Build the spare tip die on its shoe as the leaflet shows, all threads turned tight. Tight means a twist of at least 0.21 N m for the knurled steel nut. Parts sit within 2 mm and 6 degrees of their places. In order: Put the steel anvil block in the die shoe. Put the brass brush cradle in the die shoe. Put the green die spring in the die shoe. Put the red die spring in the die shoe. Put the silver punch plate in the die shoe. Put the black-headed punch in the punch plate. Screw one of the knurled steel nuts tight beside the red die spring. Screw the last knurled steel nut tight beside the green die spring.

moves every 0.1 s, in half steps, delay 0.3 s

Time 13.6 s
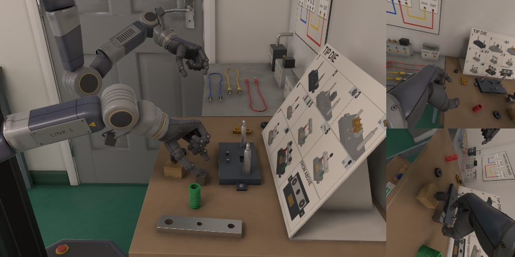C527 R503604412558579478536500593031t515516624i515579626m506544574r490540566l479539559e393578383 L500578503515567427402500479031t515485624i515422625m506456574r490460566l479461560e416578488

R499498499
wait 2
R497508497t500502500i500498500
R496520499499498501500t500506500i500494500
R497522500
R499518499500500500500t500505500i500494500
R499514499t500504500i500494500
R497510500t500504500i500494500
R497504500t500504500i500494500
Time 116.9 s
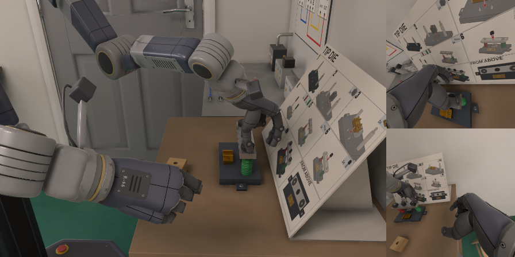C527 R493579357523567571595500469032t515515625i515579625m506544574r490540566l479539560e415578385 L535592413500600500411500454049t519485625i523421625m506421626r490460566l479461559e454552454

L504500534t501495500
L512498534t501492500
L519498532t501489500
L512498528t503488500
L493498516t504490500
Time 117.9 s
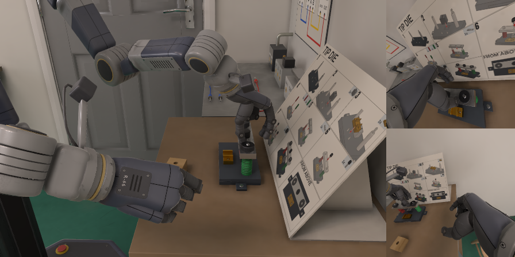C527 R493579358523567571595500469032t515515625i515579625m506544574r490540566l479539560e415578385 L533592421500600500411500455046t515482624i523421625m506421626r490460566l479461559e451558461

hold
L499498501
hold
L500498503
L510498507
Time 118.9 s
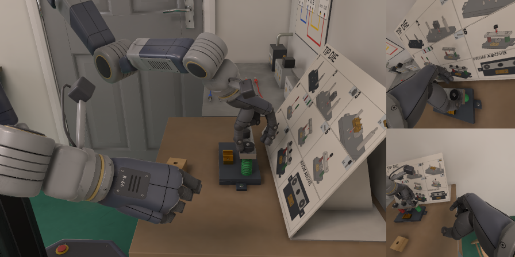C527 R492579357523567571595500469032t515515625i515579625m506544574r490540566l479539560e415578385 L534592416499600500411500455055t516491624i523421625m506421626r490460566l479461559e452555457

L512498531t500485500
L495498517t503488500
L471500492t502498500
L461498472t501503500
L476498458t500505500
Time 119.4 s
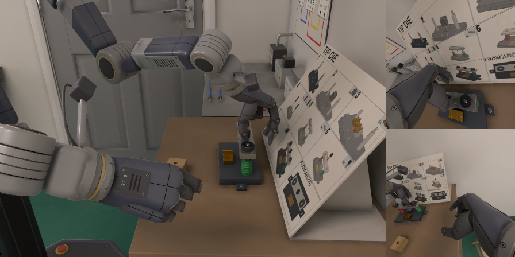C527 R493579358523567571595500469032t515515625i515579625m506544574r490540566l479539560e415578385 L536592423499600500411500455047t514483624i523421625m506421626r490460566l479461559e453557460

L494498459
L502498474
hold
L499498501
hold
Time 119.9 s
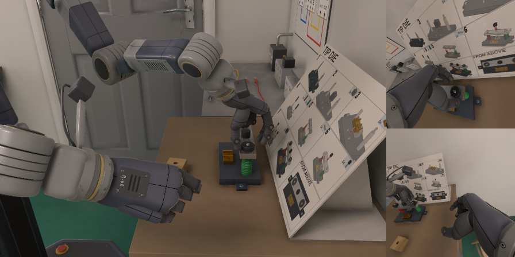C527 R492579357523567571595500469032t515515625i515579625m506544574r490540566l479539560e415578385 L531592415500600500411500455049t515485624i523421625m506421626r490460566l479461559e451556457

L496498502500498500500t500495500i500505500m500505500
L494498500501492499500
L496500499500486497500t500495500i500505500m500506500
L494500500500482497500t500496500i500505500m500506500
L494498500503482497500t500496500i500505500m500506500
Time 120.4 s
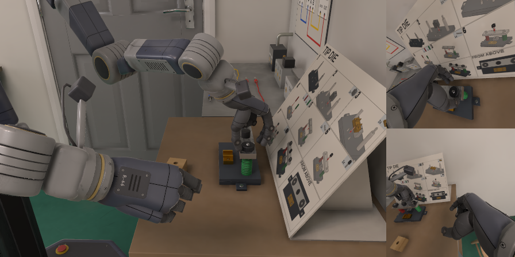C527 R493579358523567571595500469032t515515625i515579625m506544574r490540566l479539560e415578385 L531592414500600500412500453045t515483624i523424625m506423626r490460566l479461559e451555456

L493498499503482497500t501501500i500505500m500501499
L492498500501482499500i500505500
Li500505500
L494498503500496500500i500505500m499502499
Li500505500
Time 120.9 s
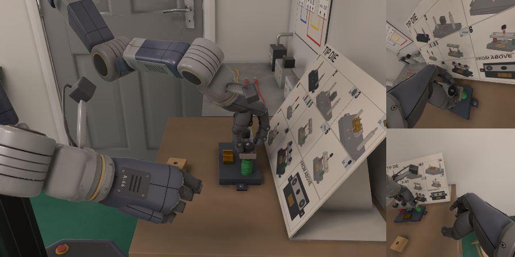C527 R493579358523567571595500469032t515515625i515579625m506544574r490540566l479539560e415578385 L530592413502600502420503440038t514480625i523432626m507424627r490460566l479461559e452552453

L499500501t500492499i500504499m500503499r500499499
Lt502477495i499510496m500511497r500500497l500500498
Lt503466489i498516494m499516495l501500497
Lt503464486i497518493m499514495r500500497
Lr500500497l501499498
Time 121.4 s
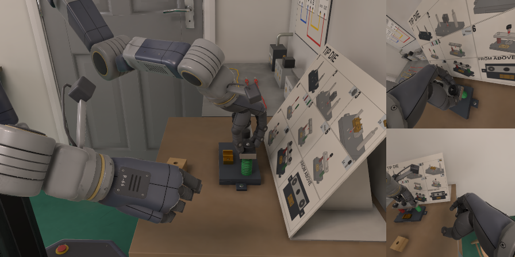C527 R493579358523567571595500469032t515515625i515579625m506544574r490540566l479539560e415578385 L530592414502600502422503437031t515479624i524437626m506429624r490460566l479461559e452551451

Lm500510496r500500497l500500498
Lr500500497l500500498
Lr500500497l500500498
Lr500499497l500499498
Ll500499498
Lr499499498l500499498
Lr499499499
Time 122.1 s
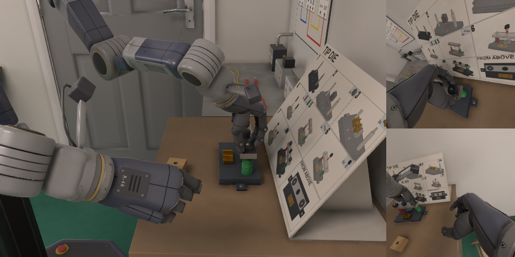C527 R493579357523567571595500469032t515515625i515579625m506544574r490540566l479539560e415578385 L530593413502600502422503437025t515476624i524437625m506434623r490460560l479460554e452551451

L497498506501504499500r500499499l500499499
L497498506501518499500r500499499
L499498504501532499500r500499499
L499498507500538500500r500498499
L499498507500538500500m500511496
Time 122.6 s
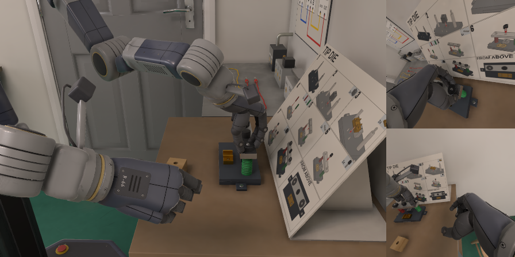C527 R493579357523567571595500469032t515515625i515579625m506544574r490540566l479539560e415578385 L530593413502600502420503440025t515475624i524437625m506434623r490459557l478459551e452552452

L499498507501538499500t501465486i497519493m500513495
L497498506500538497500t501466486i496523492m500516494
L497498506499540499500
L499498507500540500500
L497498506500538500500
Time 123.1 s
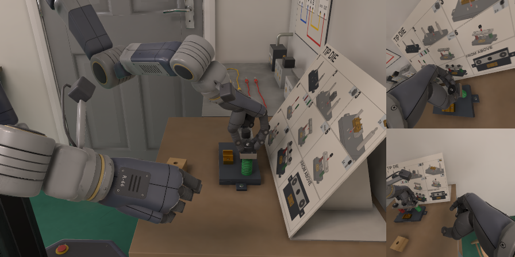C527 R493579358523567571595500469032t515515625i515579625m506544574r490540566l479539560e415578385 L530593413503600501404503471021t518472623i524437625m506435623r490457556l478458551e449559459

L497498506500538500500t499464486i499524491
L497498506500540500500
L497498506500540500500
L499498504500538500500t499464485i494519493
L500498506500538500500
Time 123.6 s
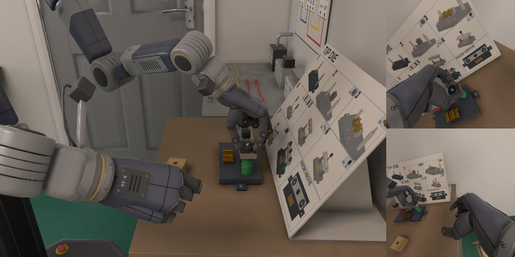C527 R493579358523567571595500469032t515515625i515579625m506544574r490540566l479539560e415578385 L530592413503600500400503507021t518473624i526439626m507436623r490457556l478458551e446564466

L500498506500540500500
L500500506500540500500
L500500506500540500500
L499500504500536500500t495465485i494520491
L500500506499526499500
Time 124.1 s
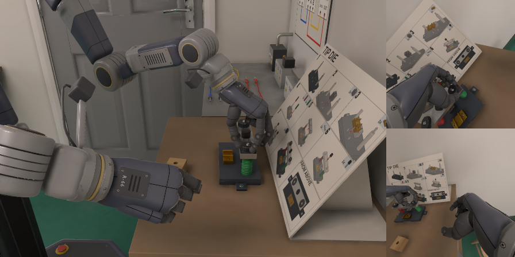C527 R492579358523567571595500469032t515515625i515579625m506544574r490540566l479539560e415578385 L530592413502600499409503542020t520472624i527440626m506436624r490457556l478458551e446566471

L500500506500518500500t492465485
L500498506501516499500
L502498507501514499500i493517493
L502498507500514500500
L502498507500514500500t492466485
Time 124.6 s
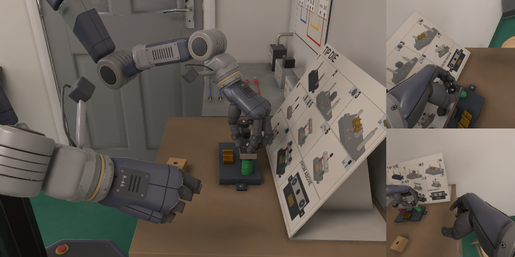C527 R492579357523567571595500469032t515515625i515579625m506544574r490540566l479539560e415578385 L530592413502600498422503563018t521472624i527441626m506436624r490457556l478458551e448565474

L503498508499514499500t492466485i496520492
L505498510500514497500
L505498510501514499500
L505498510500514500500t491466485i496517492m499516493
L505498510500512500500
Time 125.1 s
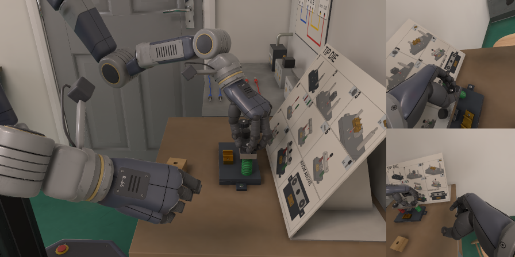C527 R492579357523567571595500469032t515515625i515579625m506544574r490540566l479539560e415578385 L529592413502600497431503572018t520472624i525441626m506436624r490457556l478458551e450564475

L505498510500512497500
L505498510500514497500t490466485i495515494
L506498511501514499500
L507498510500514500500
L507498510499514499500
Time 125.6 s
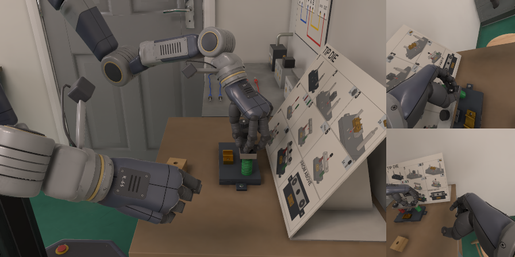C527 R492579357523567571595500469032t515515625i515579625m506544574r490540566l479539560e415578385 L529592412502600497440503580017t520471624i526443625m506436624r490457556l478458551e451563475

L509498511500514497500t489468485i496516493m500517492
L509498511501516499500
L509498511501526499500
L512498511500532497500
L512498511500524497500
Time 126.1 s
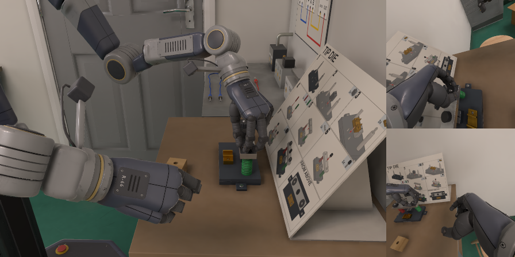C527 R492579357523567571595500469032t515515625i515579625m506544574r490540566l479539560e415578385 L528592412501600497451503587016t520470624i524442625m506435624r490457556l478458551e453562476

L512498511500516497500t500467485i497516493m499515494
L501500501500494500500
hold
Lt496475488i497515494m500517493
Lm500516494
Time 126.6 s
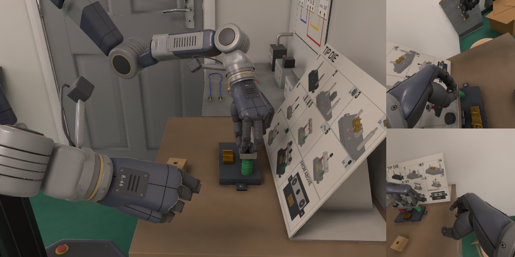C527 R492579357523567571595500469032t515515625i515579625m506544574r490540566l479539560e415578385 L528593412500600497469503595012t522467623i524445624m505435624r490457556l478458551e457558475

L503498511t495480490i495517493
L497498503500500500500t495479489m500517493
Lt496478489i492517493m500517492
Lt496478488i493518492m500517492
Lt496478488
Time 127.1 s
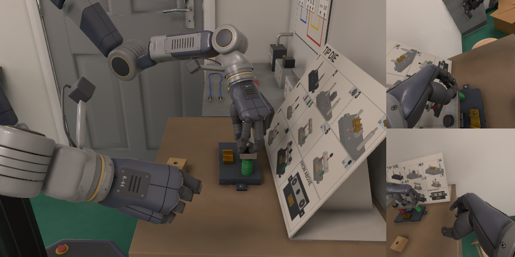C527 R493579357523567571595500469032t515515625i515579625m506544574r490540566l479539560e415578385 L528593411500600497465503594000t524455620i527448625m505440624r490457556l478458551e456559475

Lt498478488i494520491m500517492
L500498511t497484492i499516493m499512494r500501501l500500501
L503498517t494503500i501498499m498499498l501502503
L505498518501498499500t492522504i499484501m498488501r500502505l501503505
Lt492528504i497480500m500485501r500502509l500501504
